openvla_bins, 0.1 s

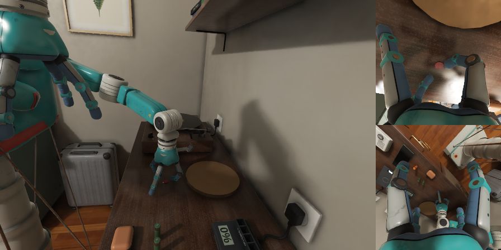R -218 -20 261, -6 93 35, -14 -36 92, 126, tips 0 -73 123, 72 0 123, 0 72 123, -72 0 123. L -78 188 610, -8 94 34, 93 19 -31, 34, tips 0 24 111, 94 0 111, 0 -23 111, -95 0 110. Camera 1211, 6 -93 -35

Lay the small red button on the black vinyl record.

128 128 128 128 128 128 255 128 128 128 128 128 128 128 128 128 128 128 128 127 132 129 128 128 128 68 128 128 128 128 128 128 128 128 128 128 128 128
